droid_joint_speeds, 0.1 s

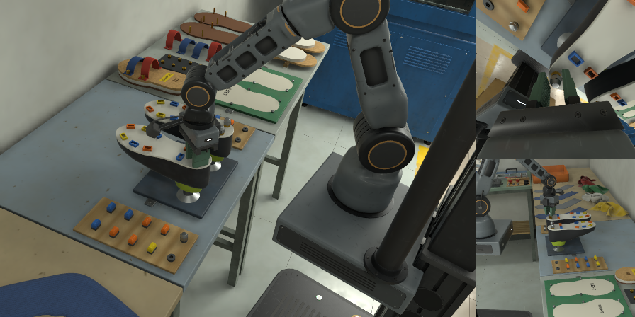R joints -29 19 117 0 44 146, 405 190 169, -1 -1 -100, 89 -45 0, 24. Torso joints 546. Base. Camera -41 811 830, 36 -67 -65, -83 -55 10

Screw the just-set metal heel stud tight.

[0.02, -0.03, 0.01, -0.02, 0.01, -2.03, 0.74, 0.000, 0.000, 0.000, 0.00]
